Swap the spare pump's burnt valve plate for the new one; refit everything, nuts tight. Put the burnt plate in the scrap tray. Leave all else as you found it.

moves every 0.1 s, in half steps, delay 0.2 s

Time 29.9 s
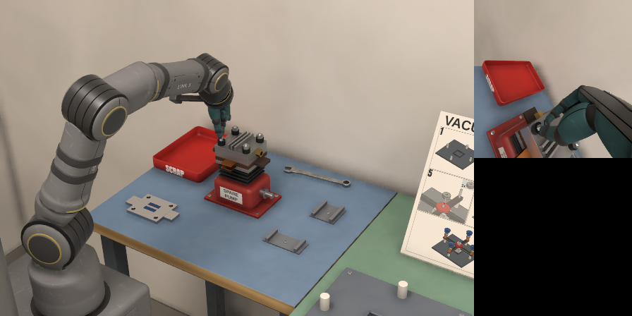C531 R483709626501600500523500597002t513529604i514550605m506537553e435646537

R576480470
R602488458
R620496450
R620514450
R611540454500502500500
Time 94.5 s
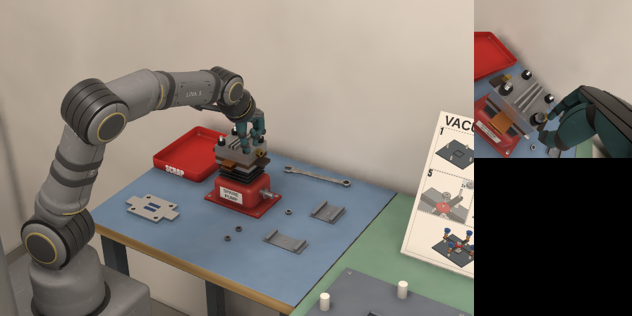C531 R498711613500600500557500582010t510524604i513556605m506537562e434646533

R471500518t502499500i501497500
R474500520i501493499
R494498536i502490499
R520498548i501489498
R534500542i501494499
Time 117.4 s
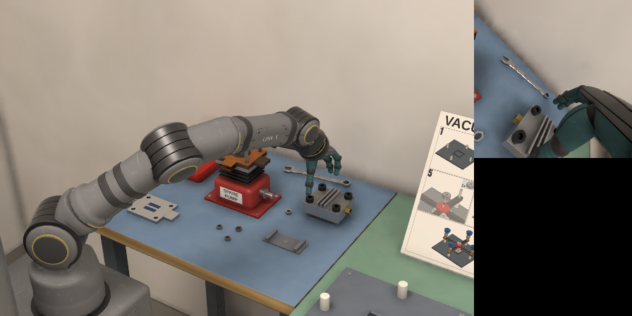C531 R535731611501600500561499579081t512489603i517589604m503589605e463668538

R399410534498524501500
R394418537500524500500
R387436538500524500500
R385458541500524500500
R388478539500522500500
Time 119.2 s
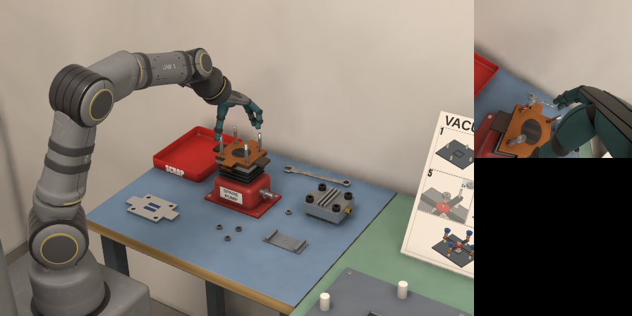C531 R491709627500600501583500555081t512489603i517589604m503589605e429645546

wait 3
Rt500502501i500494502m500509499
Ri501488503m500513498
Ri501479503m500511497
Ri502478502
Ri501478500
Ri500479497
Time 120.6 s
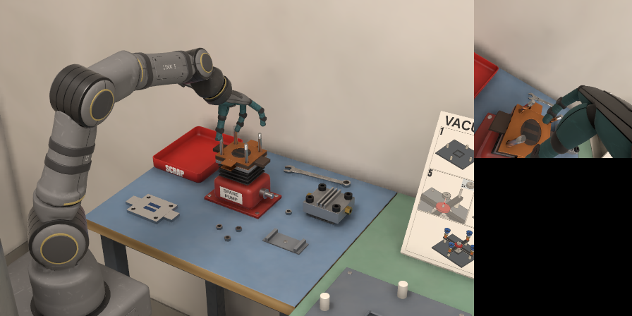C531 R491709627500600501583500555068t513492604i518541602m503602602e429645546

Ri499495494
Ri500496494
Ri500497494
R500512500i500497494
R500536500i500498494
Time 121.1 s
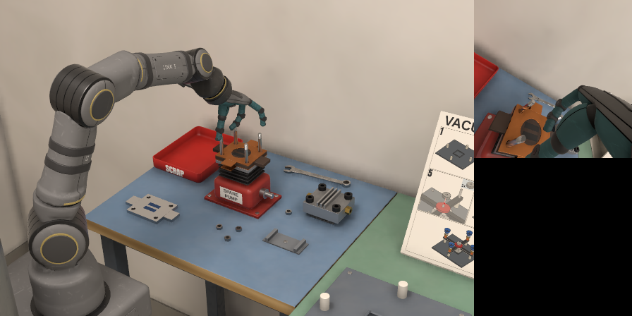C531 R491709627500600501583500555061t513492604i516528591m503602602e429645546

R500558500i500498494
R502572499500498500500i500499494
R500568500500494500500i500499494e525508506
R501554497500490500500i500500494e522508501
R501534497500488500500i500500494
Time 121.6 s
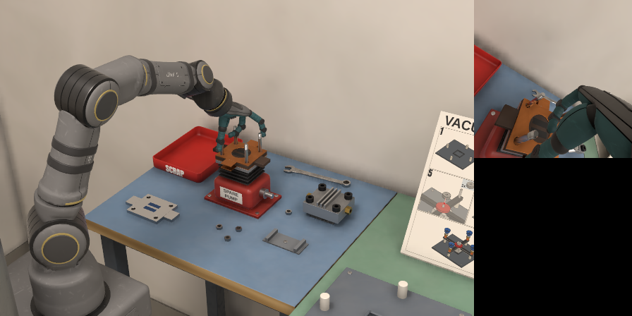C531 R491717627500600500583500556060t513492604i516525581m503602602e431645547

Ri500500494
Ri500500494
Ri500501494
Ri500501494
Ri500502495
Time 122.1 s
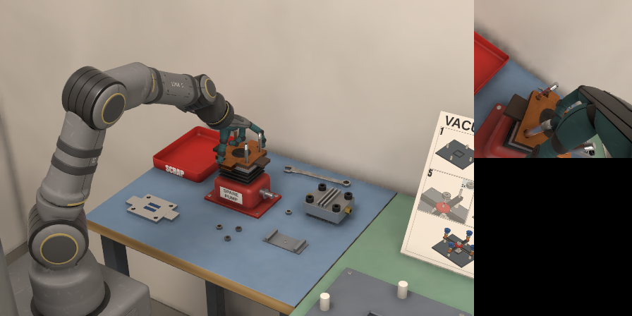C531 R491723627500600500580500560060t513491604i516525571m503602602e434647547

Rt500507501i500502495m500492502
Rt500513501i500502495m500486503
Rt500514500i500503495m500487502
Rt500513498i500503495m500492501
Rt499515497i501503496m500490501
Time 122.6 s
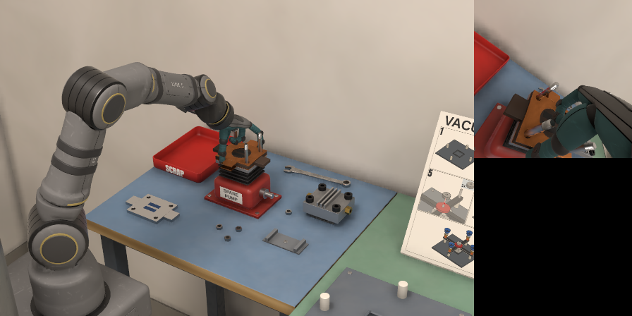C531 R491723627500600500580500560049t513499605i516528563m503593604e434647547

Rt499518496i501503496m501485502
Rt498518496i501503496m501485502
Rt498518496i500504496
Rt498517497
R506498504t498517499
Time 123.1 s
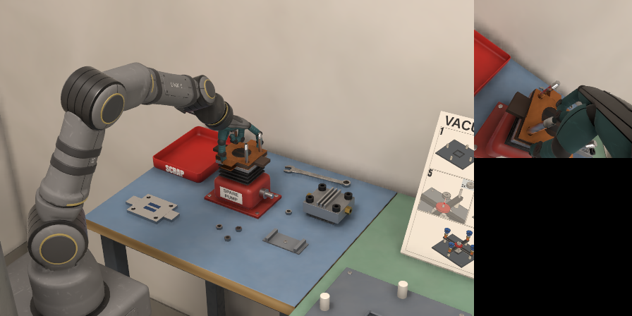C531 R491723626500600500580500560046t513505604i517533555m504595604e433646547

Rt498516499m500483502
Rt497516500
Rt497516501
hold
Rt498518501
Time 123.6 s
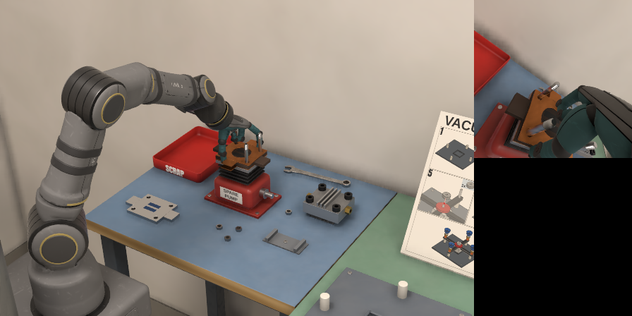C531 R491723627500600500580500560049t512502604i517535553m504593604e434647547

R502500499500496500500t498519500
R500498500499492498500t499519500
R500492500499490498500
R500478500t499518500
R502466499t499518500
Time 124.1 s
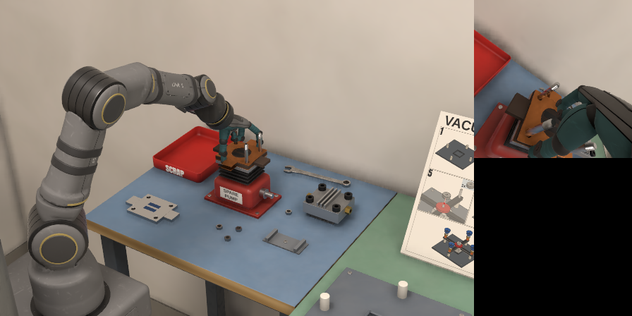C531 R491723627500600500579500562049t512502605i517535553m503592604e434647547

R502458499
R503454501
R503454501
R503452501
R503452501
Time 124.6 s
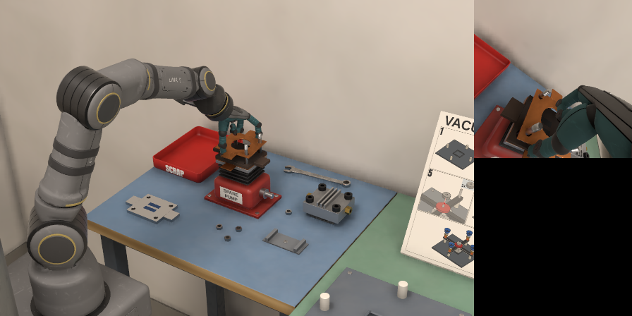C531 R491717626500600500577500563049t513503606i517535553m503592604e432646545

R504452498
R506452493
R517458475500496500500
R532470440501494502500
R548482408501492502500
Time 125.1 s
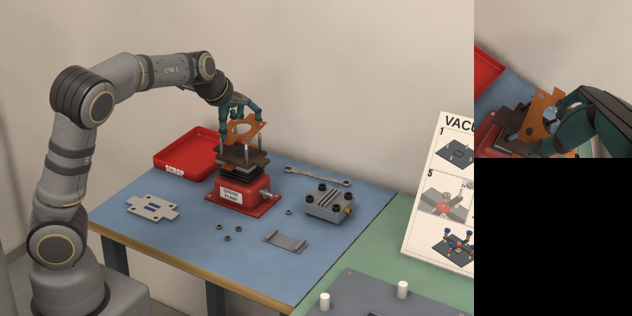C531 R491708626500600500577500563045t513505606i517535553m503589604e429645544

R564492384500490500500
R566512378500490500500
R563540382500488500500
R554572397500488500500
R546602413500488500500e548510465
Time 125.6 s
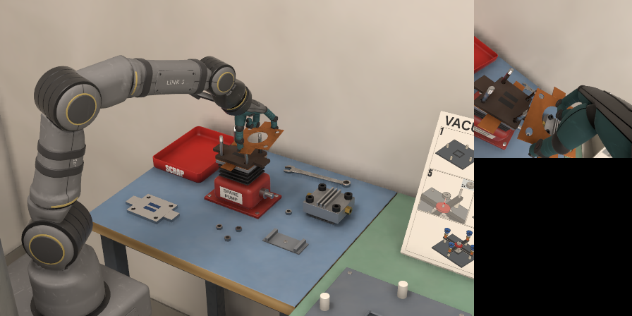C531 R501706607500600500573500568045t512505606i517535553m503589604e424643540

R539622430500490500500e568518456
R533632437500490500500
R529632443500490500500
R528628446499490498500
R523616454499492498500
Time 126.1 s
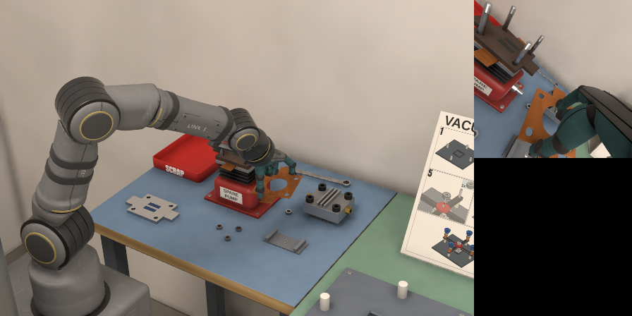C531 R509727591499600501568500573045t512505606i517535553m503589604e433645533

R516600468500494500500
R509578481500496500500
R505556491
R503534497
R500518500
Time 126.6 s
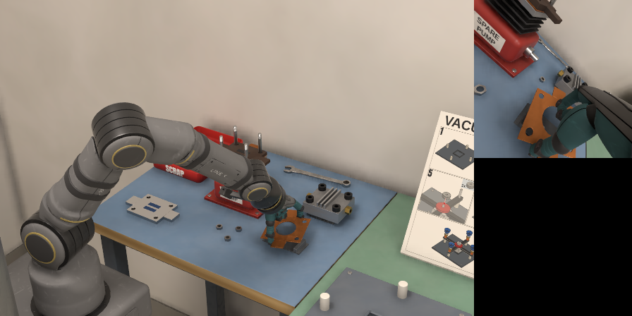C531 R513748584499600501564500577045t512505606i517535553m503589604e447653525

hold
hold
hold
hold
hold
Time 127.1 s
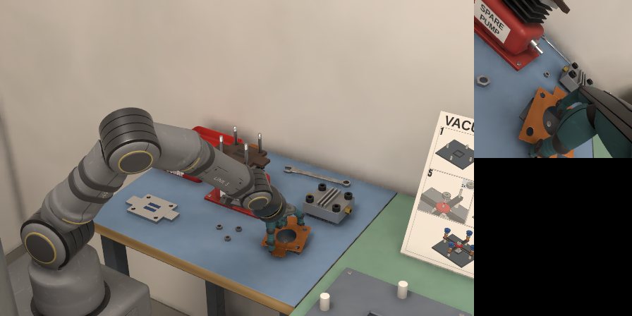C531 R513751583500600500564500577045t512505606i517535553m503589604e450655525

Rt504491499m500514497
Rt507493500m500519494
Rt509498500m500521492
Rt503496499m500514494
Rt496496499m500500501
Rt494494499m500493505
Rt495495499m500491505
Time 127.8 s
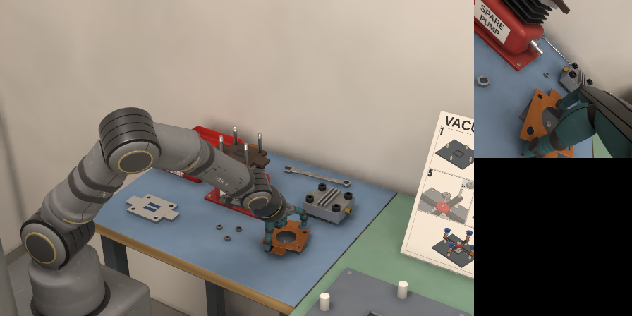C531 R513751583500600500564500577061t520500606i517535553m503611597e450655525

Rt497497499
hold
Rt499498500
hold
hold
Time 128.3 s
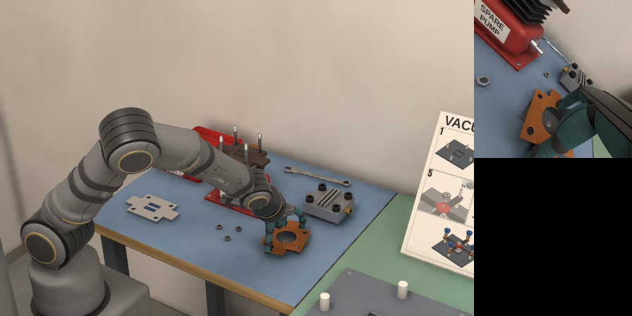C531 R513751583500600500564500577064t513493604i517535553m503603602e450655525

hold
R500498500500506500500
R501496502500510500500
R501488502500510500500
R501480502
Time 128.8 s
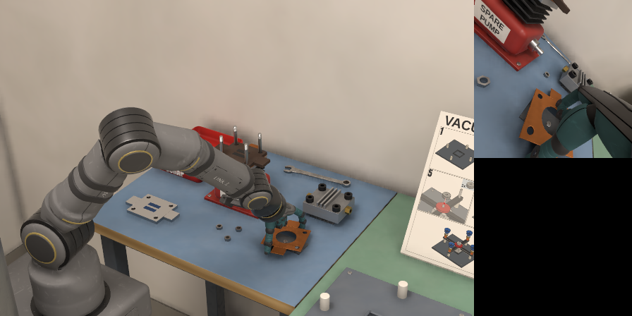C531 R513751583500600500565500576065t513492604i517535553m503603602e450655525

R502468499
R500462500
R500468500
hold
hold
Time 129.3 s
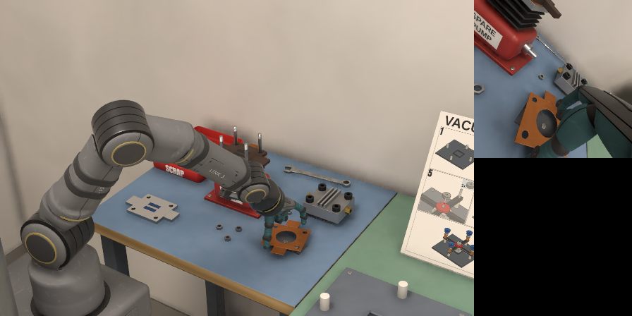C531 R513747583500600501568500573065t513492604i517535553m503603602e446653527

hold
hold
R496480511t500505501i500497510m500479503
R490460522500498500500t500499500i500502535m500485503
R481430541500496500500t500497500i501526550m500491502
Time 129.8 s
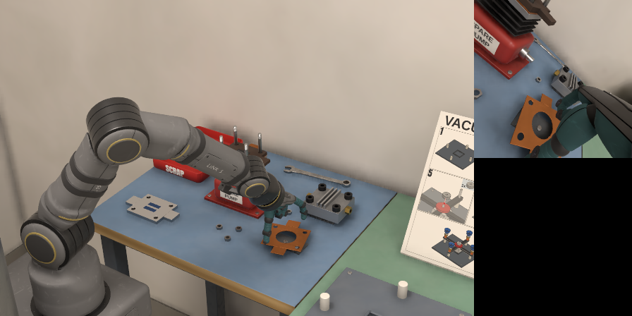C531 R513744583500600501568500573064t513492604i517535554m503602603e445652527

R473408558500494500500i500556539
R468394571500492500500i499551518
R463386578500492500500i502530502
R462384581500492500500i501512498
R463384583502492499500
